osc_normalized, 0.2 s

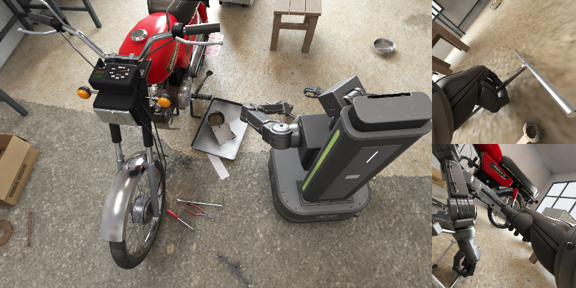R 489 -51 199, 22 63 -75, 48 60 64, 0, tips 54 80 67, 20 67 88, 4 71 93, -11 66 88, -27 58 76. L 502 30 8, 0 -1 -100, -78 62 0, 0, tips 15 -40 90, 16 -47 91, 5 -38 53, -8 -36 47, -18 -35 43. Base. Camera -511 445 1551, 48 4 -88, -5 -100 -7

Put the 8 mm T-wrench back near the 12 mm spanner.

[0.000, 0.000, 0.000, 0.000, 0.000, 0.000, 1.00, 0.000, 0.000, 0.000, 0.000, 0.000, 0.000, 0.000, 0.000, 0.000, 0.000, 0.000, 0.000, 0.000, 0.000, 0.000, -0.002, -0.002, -0.024, 0.003, 0.001, 0.000, 1.00, 0.000, 0.000, 0.000, 0.000, 0.000, 0.000, 0.000, 0.000, 0.000, 0.000, 0.000, 0.000, 0.000, 0.000, 0.000, 0.000, 0.000, 0.000]
